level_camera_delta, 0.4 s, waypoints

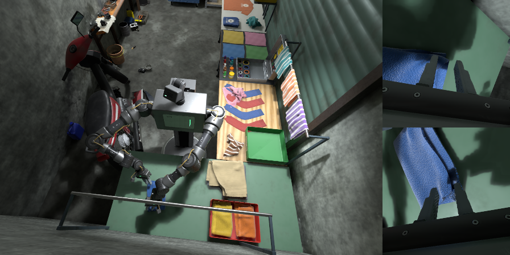R -297 1418 293, 32 83 -45, -88 43 18, 29. L -268 1416 114, -39 85 -37, -90 -43 -3, 31. Base. Camera 2278, 2 88 48, 100 -2 0

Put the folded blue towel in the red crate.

R502470504500500500503 L502470504500500501500 B500500500
